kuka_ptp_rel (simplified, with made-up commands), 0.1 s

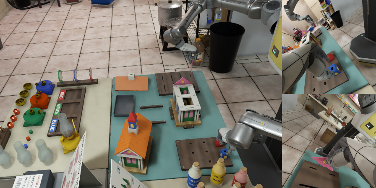R joints 73 66 -83 103 126 -96 -122, 479 -322 132, -12 2 -99, -98 18 12, 0, tips 18 46 133, 18 59 135, 7 49 68, -12 47 60. L joints 26 79 -41 122 104 -56 -55, 459 321 79, 0 0 -100, 0 100 0, 22, tips 14 -24 134, 16 -77 135, 7 -47 80, -11 -44 71. Torso joints 711. Base. Camera 843 1014 1008, -2 -77 -64, -100 6 -5

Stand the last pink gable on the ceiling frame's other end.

R: PTP_REL {A1 1.20, A2 0.10, A3 1.29, A4 0.04, A5 2.72, A6 1.19, A7 4.42}
L: GRIP(22.5)
